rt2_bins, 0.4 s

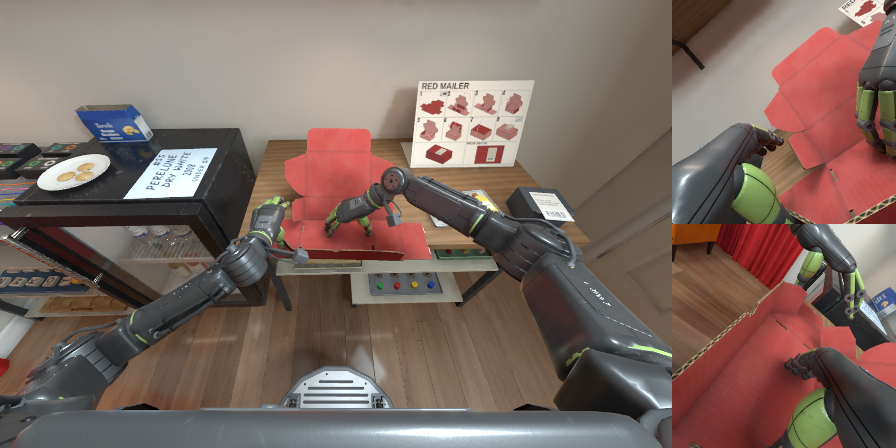R 515 -37 835, 3 3 -100, 0 100 3, 96, tips 14 -12 122, 21 106 124, 4 107 125, -12 107 122, -28 104 102. L 505 147 890, 53 -3 -85, -84 4 -53, 96, tips 15 14 122, 21 -106 124, 4 -106 125, -13 -107 122, -28 -104 102. Base. Head 0 50. Camera 96 1 1377, 64 0 -77, 0 -100 0

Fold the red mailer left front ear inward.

0 128 128 128 128 128 128 19 128 128 128 128 128 128 128 128 128 128 128 128 128 128 128 138 89 134 128 134 118 0 129 127 128 128 128 128 128 128 128 128 128 128 128 128 128 128 128 128 128 128
